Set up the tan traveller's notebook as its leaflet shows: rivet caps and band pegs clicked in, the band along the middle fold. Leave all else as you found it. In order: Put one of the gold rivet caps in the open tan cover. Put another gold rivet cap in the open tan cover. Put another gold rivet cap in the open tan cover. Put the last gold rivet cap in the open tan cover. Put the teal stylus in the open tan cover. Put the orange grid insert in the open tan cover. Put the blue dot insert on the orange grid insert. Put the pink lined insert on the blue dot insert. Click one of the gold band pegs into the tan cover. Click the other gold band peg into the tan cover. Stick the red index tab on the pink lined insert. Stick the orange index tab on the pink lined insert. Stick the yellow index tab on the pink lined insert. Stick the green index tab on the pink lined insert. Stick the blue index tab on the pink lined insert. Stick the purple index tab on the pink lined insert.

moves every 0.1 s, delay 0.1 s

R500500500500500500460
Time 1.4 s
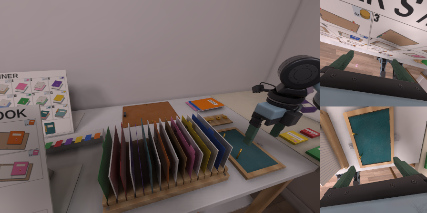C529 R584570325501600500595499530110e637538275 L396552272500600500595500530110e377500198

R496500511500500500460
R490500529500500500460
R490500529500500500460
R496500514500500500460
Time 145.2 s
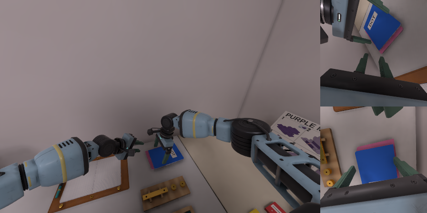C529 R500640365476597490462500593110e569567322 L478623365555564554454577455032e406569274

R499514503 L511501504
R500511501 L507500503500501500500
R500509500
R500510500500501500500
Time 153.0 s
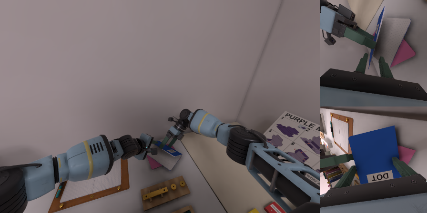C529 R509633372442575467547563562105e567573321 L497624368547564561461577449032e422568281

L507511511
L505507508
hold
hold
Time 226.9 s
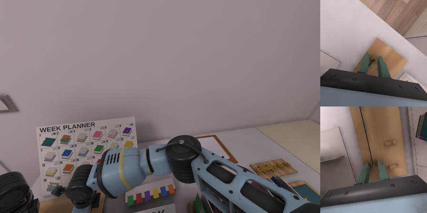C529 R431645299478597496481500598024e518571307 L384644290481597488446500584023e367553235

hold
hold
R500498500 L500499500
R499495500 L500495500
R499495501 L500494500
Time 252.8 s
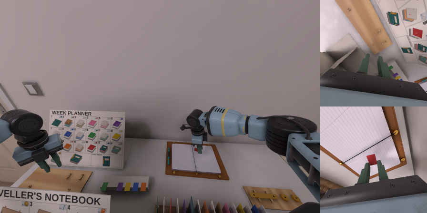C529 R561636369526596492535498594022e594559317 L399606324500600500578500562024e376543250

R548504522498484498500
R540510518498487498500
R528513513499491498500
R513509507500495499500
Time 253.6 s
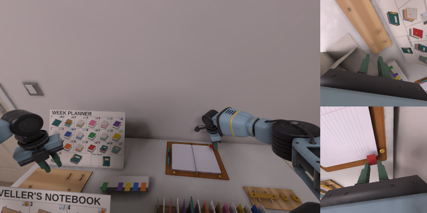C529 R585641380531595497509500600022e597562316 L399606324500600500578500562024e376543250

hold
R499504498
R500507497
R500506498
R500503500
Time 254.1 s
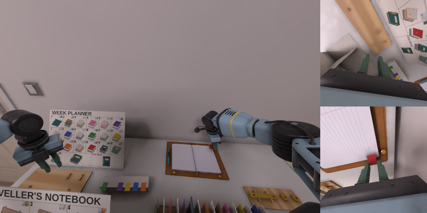C529 R585643379531595497509500600022e598563315 L399606324500600500578500562024e376543250

hold
hold
hold
R500500500500500499506
hold
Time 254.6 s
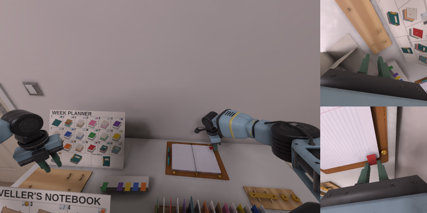C529 R585643379532595497509500600022e597564315 L399606324500600500578500562024e376543250

hold
R500500500
R498499498
R494498494
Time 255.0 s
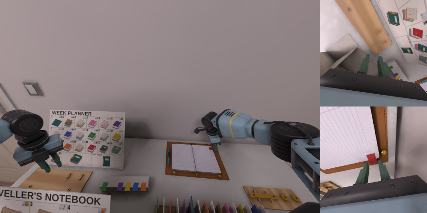C529 R585643379532595497509500600028e597563315 L399606324500600500578500562024e376543250

R490498491500500504500
R488500490498500510500e511496495
R491501492498500510500
R495502497499500506500
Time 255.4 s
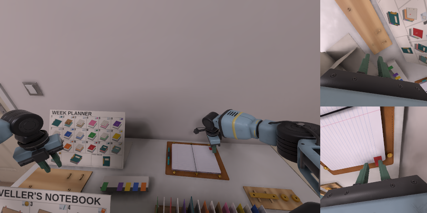C529 R580643375522597496509502600028e601562314 L399606324500600500578500562024e376543250

R499504499
R500506501
R499505500
R499503500
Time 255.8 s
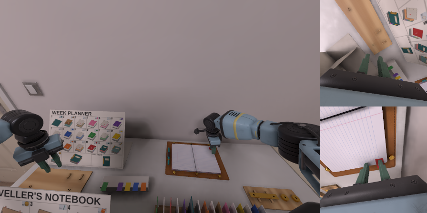C529 R580645375520598495509503600028e601563314 L399606324500600500578500562024e376543250

R500503500
hold
hold
R500493499
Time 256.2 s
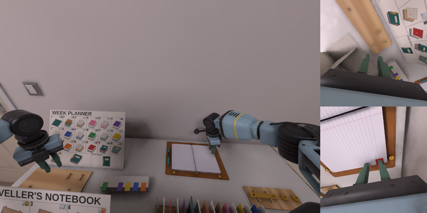C529 R580645375520598495509503600027e601563314 L399606324500600500578500562024e376543250

R500485499
R501487501
hold
R500500500
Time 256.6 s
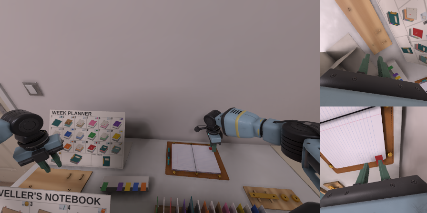C529 R580640375520598495509503600028e603561313 L399606324500600500578500562024e376543250

hold
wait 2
R480499488501509500496
R461497476503517501500
R454496472504520502500e501496500
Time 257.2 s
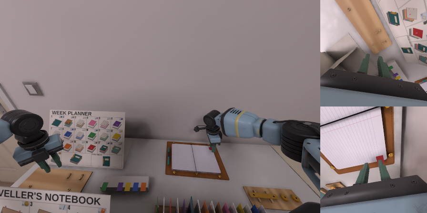C529 R577640373520598495514502599025e602561313 L399606324500600500578500562024e375543250

R454497472504520502500e497496502
R455497473503520502500
R455497473503520502500
R454497473503520502500
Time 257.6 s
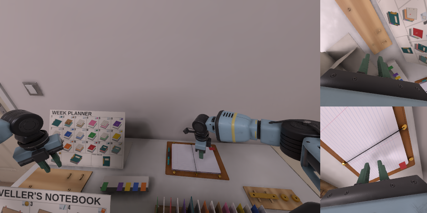C529 R554638360516599496547496588024e600561314 L399606324500600500578500562024e376543250

R454496473503520503500
R455497473502520503500e483501507
R455497473502521502500e479501509
R454497473502521502500e477503509
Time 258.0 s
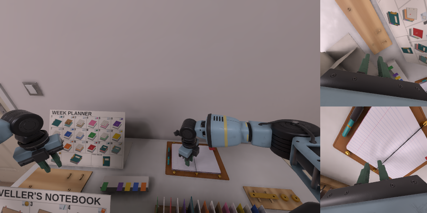C529 R536637349511599497568494573024e595562317 L399606324500600500578500562024e376543250

R455498473502520502500
R455496474502520503500
R455497473502520503500
R455497473502520502500
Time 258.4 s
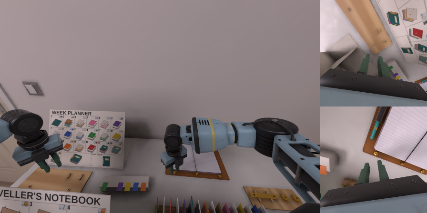C529 R516635337507600498588495548024e584564320 L399606324500600500578500562024e376543250

R454496474501520502500e466504505
R455497473501520503500e465503503
R456498474501520503500e465505501
R463503478501517502500
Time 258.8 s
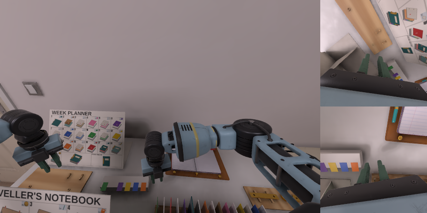C529 R493634324503600499599498515024e565567322 L399606324500600500578500562024e376543250

R473508484501512502500
R485506492500507502500
hold
R500500500500500500500
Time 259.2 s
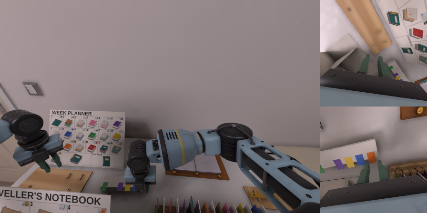C529 R483636318500600500600500499024e559570321 L399606324500600500578500562024e376543250

hold
hold
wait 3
R501500501
hold
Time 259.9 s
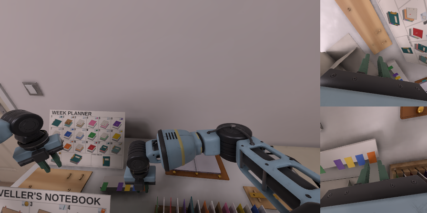C529 R483636318500600500600500499024e559570321 L399606324500600500578500562024e376543250

hold
hold
R500504501
R500508501
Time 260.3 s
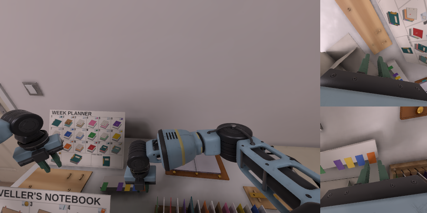C529 R483636318500600500600500499024e559570321 L399606324500600500578500562024e376543250

R500507501
R500504500
R500504500
hold
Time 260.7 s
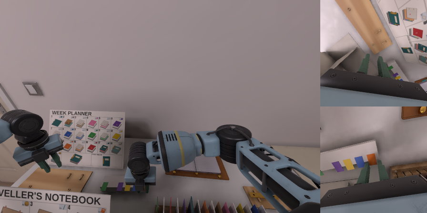C529 R483639319500600500600500499023e558571321 L399606324500600500578500562024e376543250

hold
hold
hold
R500500500500500500496
R500500500
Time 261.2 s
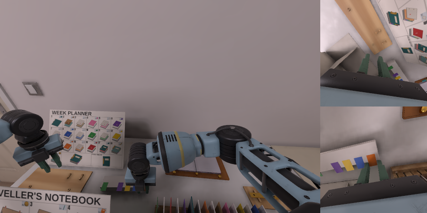C529 R483639319500600500600500499023e558571321 L399606324500600500578500562024e376543250

R501499500
R500495500
R502491501500499500500
R515489508500493500500
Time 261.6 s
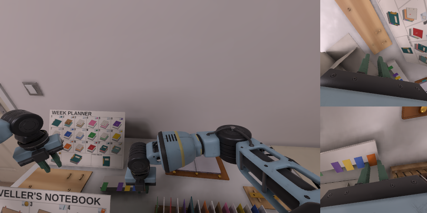C529 R483638319500600500600500499022e559570321 L399606324500600500578500562024e376543250

R531489517500487499500
R542494523500483499500e537487501
R547500525499480499500e541488499
R549502526499479499500
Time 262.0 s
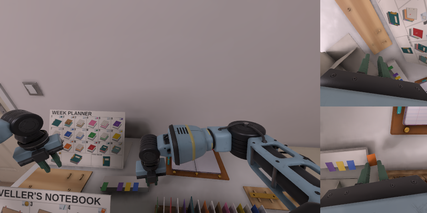C529 R495635325501600500599499517022e570567322 L399606324500600500578500562024e376543250

R549503526500479498500
R548501527500479498500
R549502526499480498500
R549502526499480499500e532491489
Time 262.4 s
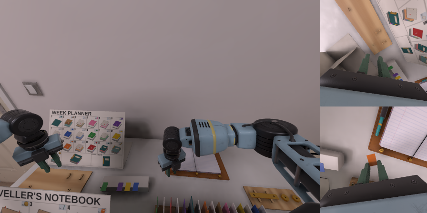C529 R519635338504600500586497551022e592563318 L399606324500600500578500562024e376543250

R548503527499479499500e528491489
R548502527499479498500e525494489
R549503526499479498500e523496489
R549502527499479498500e521496489
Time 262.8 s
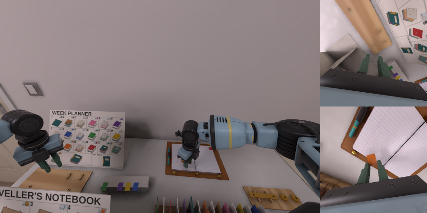C529 R538637348506600499569496572022e601561314 L399606324500600500578500562024e376543250

R549502526499479498500e518497490
R549503527499479499500e515497491
R548502527499479499500
R549502527498479498500
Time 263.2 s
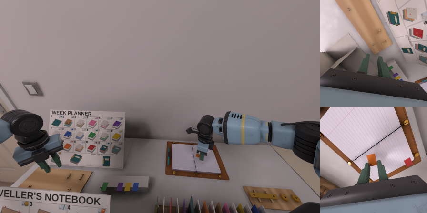C529 R560637360508600499543497590022e609559310 L399606324500600500578500562024e376543250

R548504526498480498500
R538508521499483499500
R527513515500488499500
R514510508500494499500
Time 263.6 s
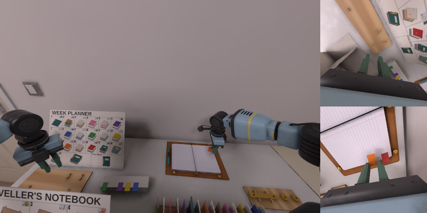C529 R581640371510599498515500599022e611560308 L399606324500600500578500562024e376543250

hold
hold
hold
hold
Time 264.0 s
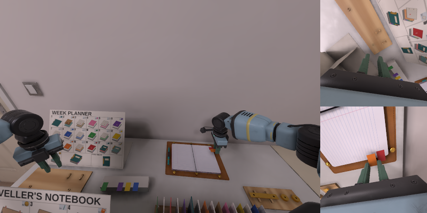C529 R584642373511599499509500600022e610562308 L399606324500600500578500562024e376543250

R502503500500499500500
R503506500
R502506500
R501504500
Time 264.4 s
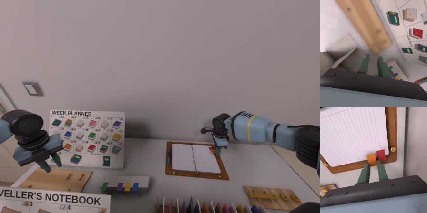C529 R585644373511599499509500600022e610562308 L399606324500600500578500562024e376543250

R500502500
hold
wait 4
R500500499
hold
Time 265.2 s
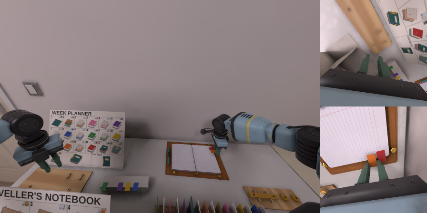C529 R585644373511599499509500600022e610563308 L399606324500600500578500562024e376543250

hold
hold
R500500500500500500506
hold
hold
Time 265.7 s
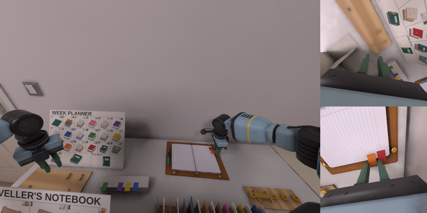C529 R585644373511599499509500600028e610563308 L399606324500600500578500562024e376543250

hold
R497499498
R491497494e501495500
R486497492500500503500
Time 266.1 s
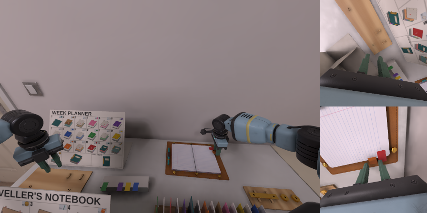C529 R584644372511599499509500600028e610562308 L399606324500600500578500562024e376543250

R483500491499500509500
R487503493498500510500
R495502497498500506500
R499503499
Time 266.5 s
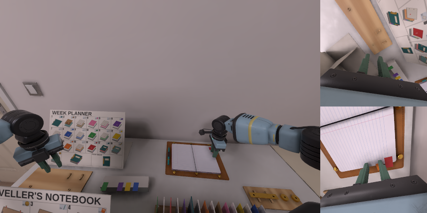C529 R578644369501600497508503600028e612562307 L399606324500600500578500562024e376543250

R500505500
R499505500
hold
R500504500500500500500
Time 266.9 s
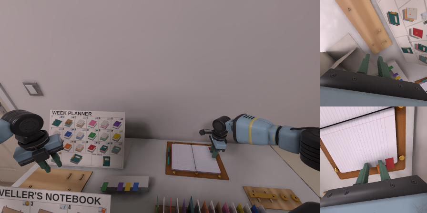C529 R578645369500600497509503600027e612563307 L399606324500600500578500562024e376543250

hold
hold
R500494500
R500486499
R500488500
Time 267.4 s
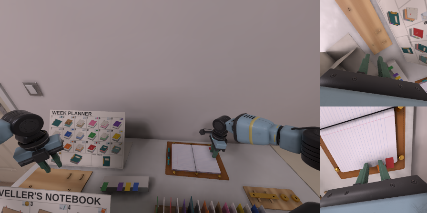C529 R578643369500600497509503600028e612562307 L399606324500600500578500562024e376543250

R500495500
hold
hold
hold
